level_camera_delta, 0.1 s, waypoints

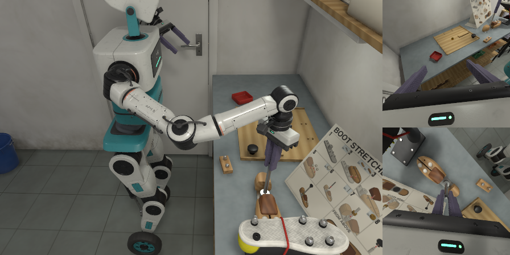R 246 657 648, -1 100 0, -51 0 86, 13. L -73 521 1423, 72 59 -37, -47 2 -88, 128. Base. Camera 843, -2 60 80, 100 4 0

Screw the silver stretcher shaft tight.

R501500501500499500509 L500500500 B500500500
